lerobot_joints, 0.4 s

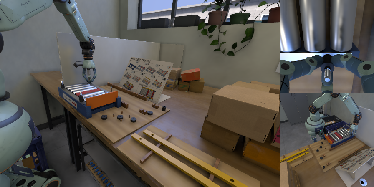R joints -33 43 84 -7 46 -22, 463 309 849, -1 -1 -100, 51 86 -1, 14, tips 0 -15 146, 14 7 146, -13 7 146. Torso joints 263. Base. Camera 15 -581 1108, 71 62 -34, 67 -74 6
{"j1.pos": -32.5, "j2.pos": 43.2, "j3.pos": 84.4, "j4.pos": -6.9, "j5.pos": 46.1, "j6.pos": -22.1, "grip.pos": 10, "thumb_x.pos": 0.0, "thumb_y.pos": -15.3, "thumb_z.pos": 146.1, "index_x.pos": 13.6, "index_y.pos": 7.3, "index_z.pos": 146.4, "middle_x.pos": -12.7, "middle_y.pos": 7.4, "middle_z.pos": 146.4, "t1.pos": 263.4, "forward.pos": 0.0, "left.pos": 0.0, "turn_left.pos": 0.0}

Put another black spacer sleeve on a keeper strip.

{"j1.pos": -32.5, "j2.pos": 43.3, "j3.pos": 84.5, "j4.pos": -6.9, "j5.pos": 45.9, "j6.pos": -22.1, "grip.pos": 16, "thumb_x.pos": 0.0, "thumb_y.pos": -20.2, "thumb_z.pos": 146.4, "index_x.pos": 18.4, "index_y.pos": 9.7, "index_z.pos": 146.9, "middle_x.pos": -17.5, "middle_y.pos": 9.8, "middle_z.pos": 146.7, "t1.pos": 263.4, "forward.pos": 0.1, "left.pos": 0.0, "turn_left.pos": 0.0}
